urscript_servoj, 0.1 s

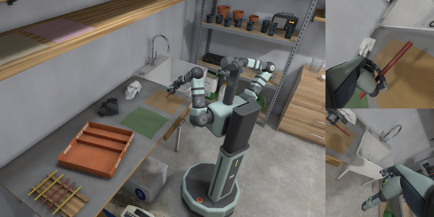R joints 170 52 68 128 84 -28 -16, 361 -223 1104, 1 1 -100, 100 0 1, 81, tips 13 -10 103, 18 89 104, 3 90 105, -11 90 102. L joints 152 -10 19 105 29 -17 32, 541 135 939, -2 2 -100, -89 -45 1, 3, tips 15 -27 90, 16 -48 91, 5 -38 54, -8 -36 48. Torso joints 624. Base. Camera -776 1016 2039, 67 -41 -62, -50 -86 3
servoj([2.9748, 0.9003, 1.1915, 2.2422, 1.4631, -0.4937, -0.2827]) # right
rq_move(0) # right
set_thumb([0.013, -0.010, 0.103]) # right
set_index([0.018, 0.089, 0.104]) # right
set_middle([0.003, 0.090, 0.105]) # right
set_ring([-0.011, 0.090, 0.102]) # right
servoj([2.6510, -0.1779, 0.3324, 1.8379, 0.5041, -0.2954, 0.5639]) # left
rq_move(246) # left
set_thumb([0.015, -0.027, 0.090]) # left
set_index([0.016, -0.048, 0.091]) # left
set_middle([0.005, -0.038, 0.054]) # left
set_ring([-0.008, -0.036, 0.048]) # left
set_torso([0.624])
set_base([0.000, 0.000, 0.0000])

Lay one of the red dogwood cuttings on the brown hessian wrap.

servoj([2.9746, 0.9014, 1.1912, 2.2419, 1.4635, -0.4935, -0.2840]) # right
servoj([2.6400, -0.1796, 0.3316, 1.8431, 0.5038, -0.2812, 0.5705]) # left
rq_move(253) # left
set_thumb([0.015, -0.030, 0.089]) # left
set_index([0.016, -0.045, 0.089]) # left
set_base([0.000, 0.000, 0.0002])
